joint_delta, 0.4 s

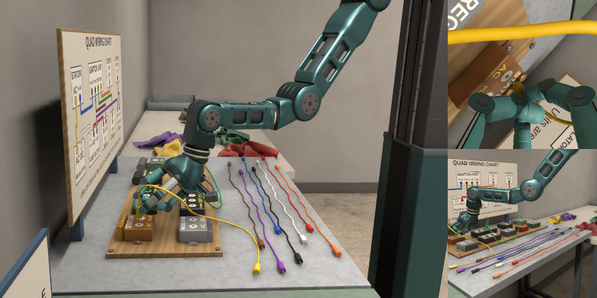R joints -26 31 62 -1 -80 1, 632 262 956, 73 33 -60, 54 26 80, 11, tips 0 15 128, 9 5 148, -13 8 152. Torso joints 811. Base. Camera 551 1150 1310, -10 -97 -24, -100 9 3

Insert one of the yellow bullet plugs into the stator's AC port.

R495493498490519509489t500500500i481489486m519490488 B500500500
